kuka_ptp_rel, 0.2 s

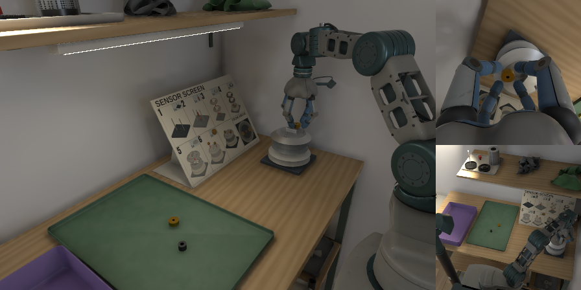R joints 82 -49 36 64 -2 81 -106, 475 -421 144, 0 1 -100, 27 96 1, 38, tips 0 -29 157, 29 0 157, 0 28 157, -28 0 157. Torso joints 592. Base. Camera 119 498 532, 55 -71 -45, -80 -60 -3

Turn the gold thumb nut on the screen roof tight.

PTP_REL {A1 1.05, A2 -1.79, A3 0.43, A4 -0.36, A5 2.07, A6 -0.31, A7 -25.66}
GRIP(38.4)
